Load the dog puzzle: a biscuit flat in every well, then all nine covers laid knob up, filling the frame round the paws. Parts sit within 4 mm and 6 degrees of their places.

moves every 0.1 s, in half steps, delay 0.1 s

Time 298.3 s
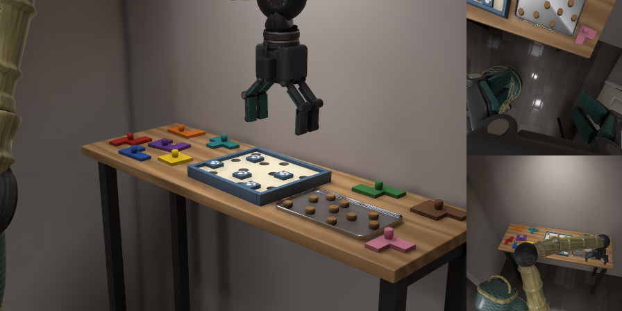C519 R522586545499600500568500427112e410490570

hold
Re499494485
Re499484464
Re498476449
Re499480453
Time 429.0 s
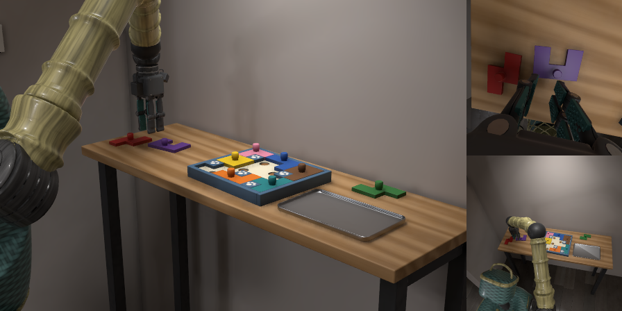C519 R438633721500600499565499424032e448518615

R428498559e453526546
R446500541
R468500525
R486500510
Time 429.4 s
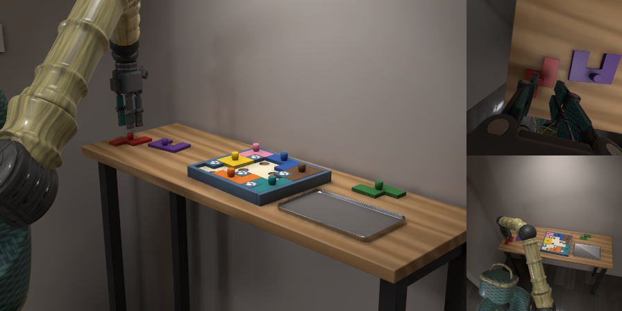C519 R423633733500600499564499423032e438524625

R497500503
hold
hold
R506526500
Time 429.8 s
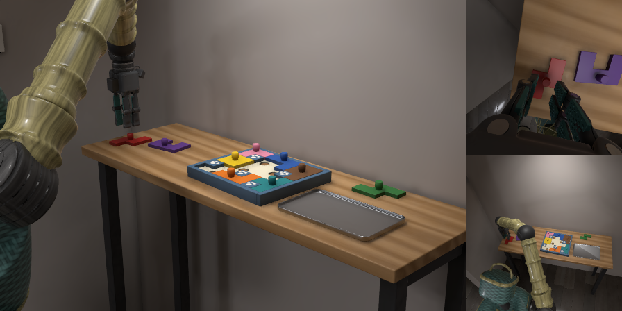C519 R421633735500600500564500423032e436524626

R510552501
R508552502
R504530501
R499512497
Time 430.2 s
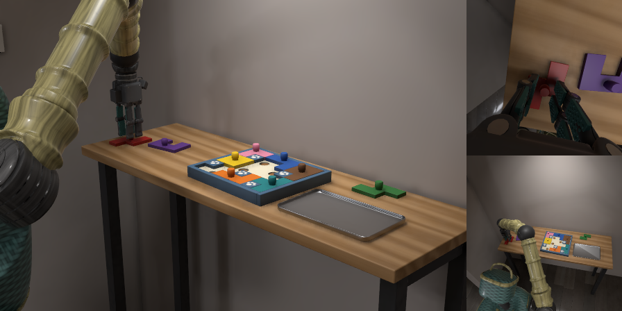C519 R423642735500600500564500423032e437528629

R498506499
hold
hold
R501498498500500500480
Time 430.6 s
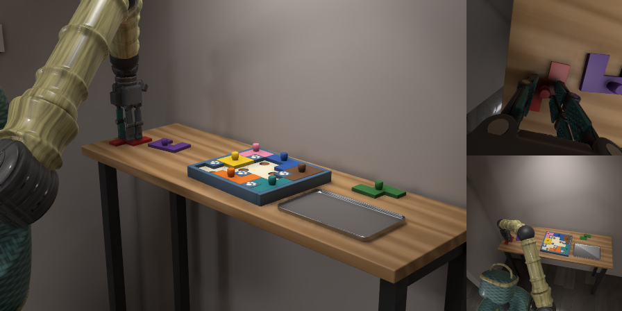C519 R423643735500600500564500423032e437529629

hold
R500500500
hold
R498500499500500500495
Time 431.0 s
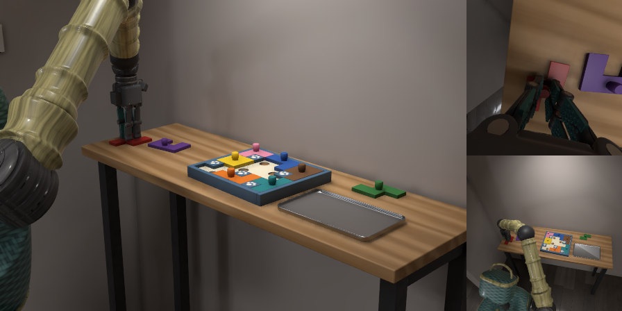C519 R423643735500600500564500423016e437528629

R500492500
R501478498
R504458495500498500500e508484484
R510442489500494500500e515476473
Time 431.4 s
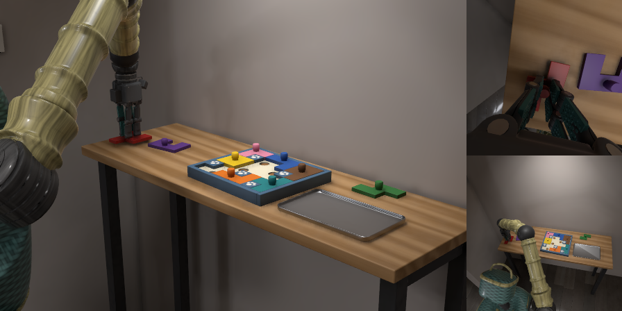C519 R423640735500600500564500423015e437527629

R530442472500488500500e530468461
R551452454498480499500e546466450
R567472438498470499500e563470443
R576488430499466502500e573476438
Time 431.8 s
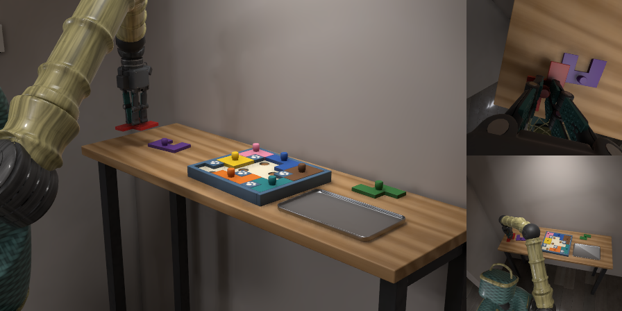C519 R431629728500600500573500432015e443521620

R581496426499464502500e579482433
R584498424498464499500e579488433
R581498426498464499500e577492433
R582500424498464499500e576496430
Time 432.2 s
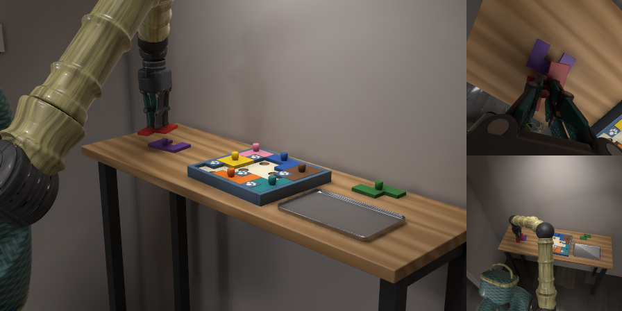C519 R448628711500600501589500454015e460516606

R582500424498464499500e572500427
R581500426498466499500e570504426
R581500426498466499500e569506424
R582500424498464499500e566510421
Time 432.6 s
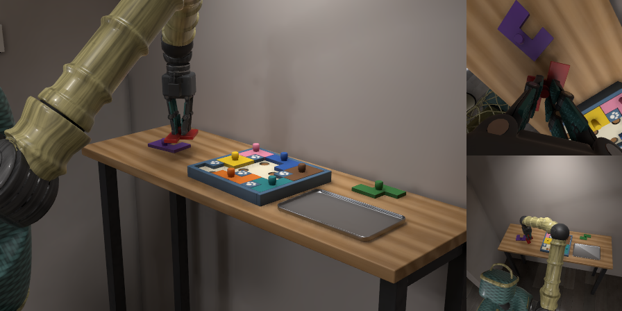C519 R466628695500600500598500479015e476516589

R582498424498464499500e562514419
R581498426498464499500e560516419
R581500426498464499500e557518418
R581500426498464499500e553522416
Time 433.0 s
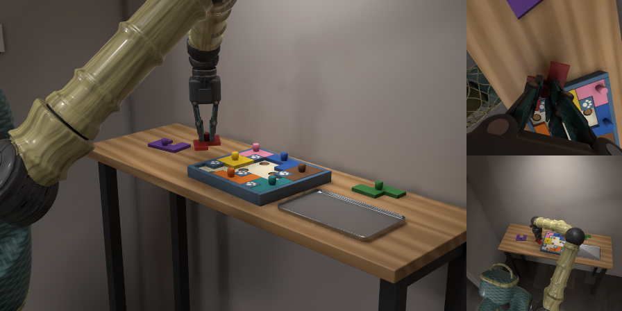C519 R484628678500600500600500507015e490519571

R581500426498464499500e551526414
R581498428500466500500e547528414
R581498428498466499500e543530415
R581498426498464499500e538532416
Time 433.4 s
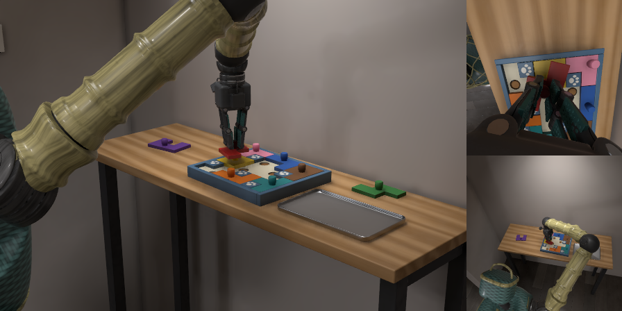C519 R502628662500600501594500533015e502525552

R576500430498466499500e532532422
R567500438498470499500e527530431
R548500457498480499500
R530498474501488498500
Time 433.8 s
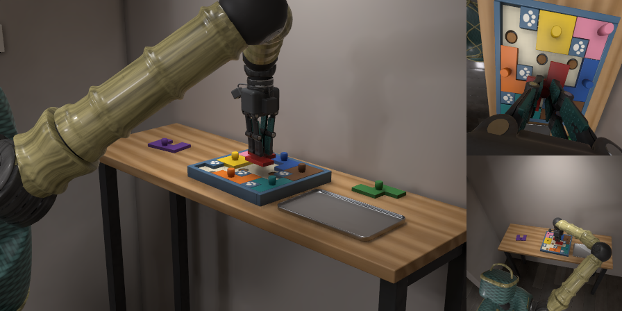C519 R518628647499600500583500555015e509532534

R512498489499494497500
hold
hold
hold
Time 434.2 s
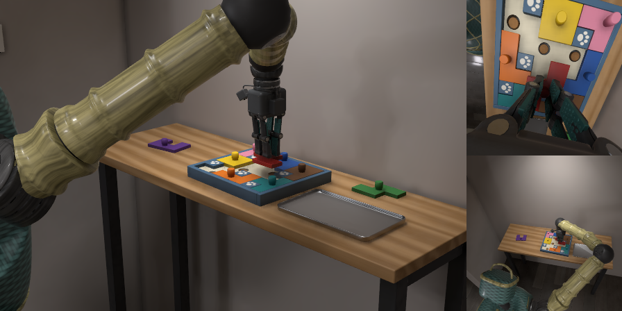C519 R521628645500600500581500558015e510533530

hold
R501516503
R503532503500498500500
R501534503
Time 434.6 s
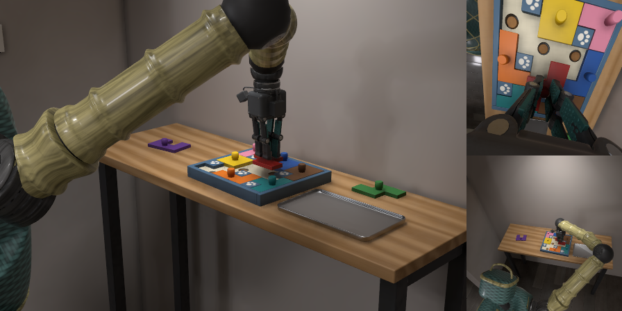C519 R521630645500600500581500558015e510533531

R499524502
R497516501
R498512499
R501514498
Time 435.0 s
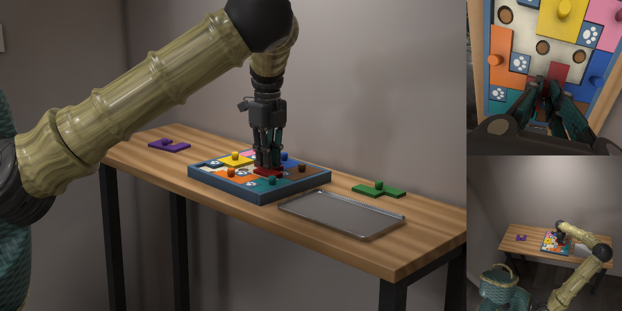C519 R521635645500600500581500559015e511535533

R501514498e508512496
R500508500e508510496
Re503504499
R498502499500500500500
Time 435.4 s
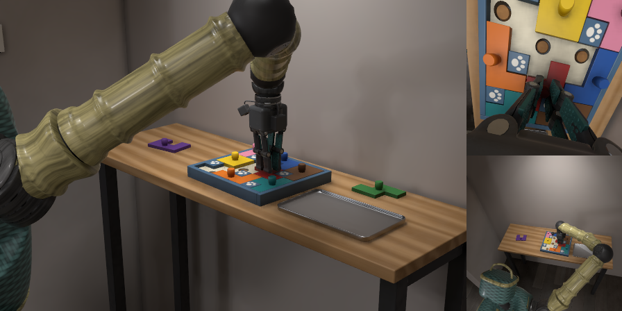C519 R521638645500600500581500559015e512537532

hold
R500502500500500500512
hold
hold
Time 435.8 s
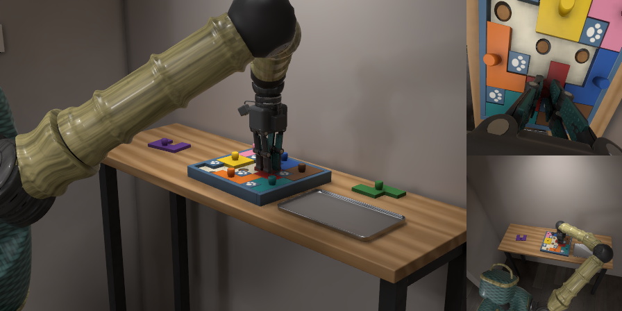C519 R521638645500600500581500559022e513537532

hold
R497496501
R497490501
R498482499
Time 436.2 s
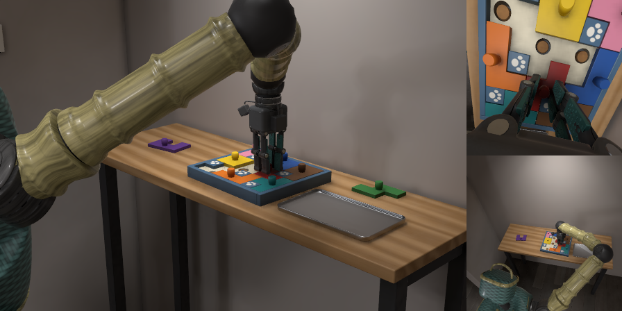C519 R521638645500600500581500559027e513537532

R500476500
R500476500
R504484499
R516494497
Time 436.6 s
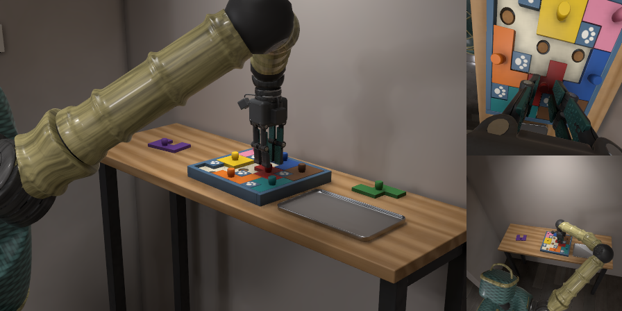C519 R521633645500600500581500559027e512535531

R537498489500498500500
R559500481500494500500
R580500476500492500500e516526476
R593500474500492500500e518532477
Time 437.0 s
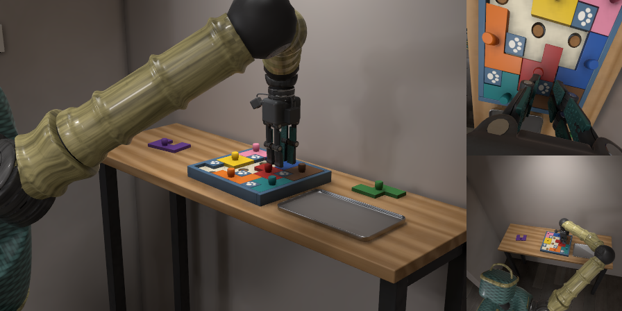C519 R531633642500600500579500561027e513537529

R598500471500494500500e517530480
R598500471499494497500e514526483
R595498472499492497500e514526490
R595498472501492498500
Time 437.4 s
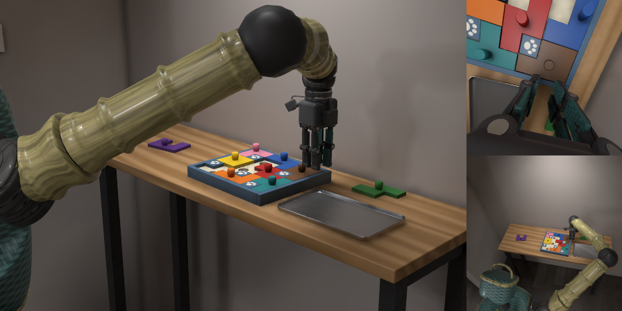C519 R553633635500600500576500565027e516544525

R598500471501492498500
R596498470499492497500
R588498474499494497500e513524506
R576498479501494498505
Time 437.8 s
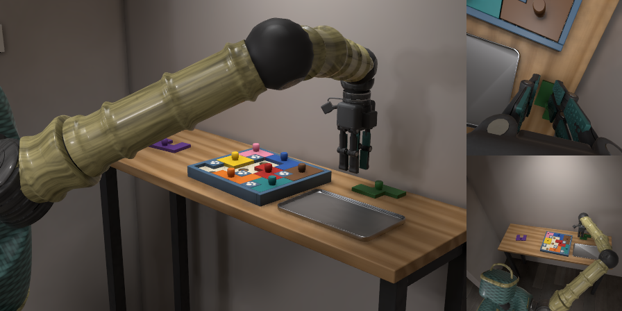C519 R574633629500600500572500570027e519549524

R556500483
R533500490499498497500
R511498497499498497500
hold
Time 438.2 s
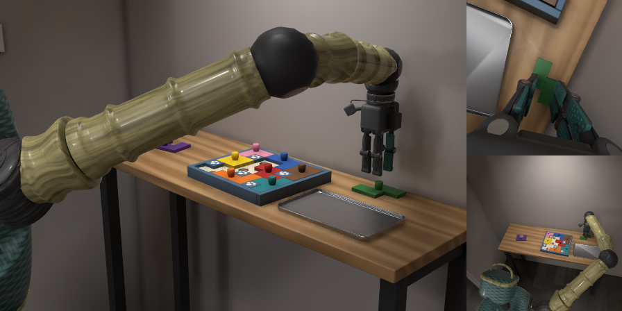C519 R585633626500600500570500572032e521553525

R498498499500500500500
hold
hold
hold
hold
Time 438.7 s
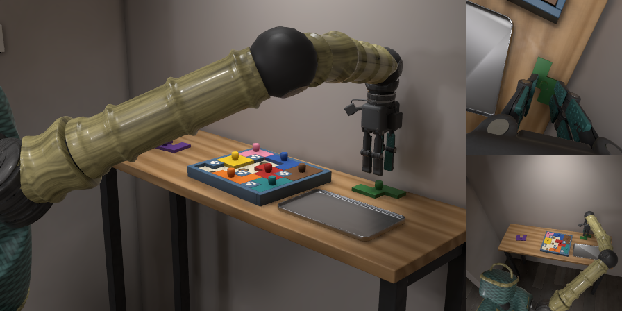C519 R585633625500600500570500572032e521553525

hold
R497498503
hold
hold
hold
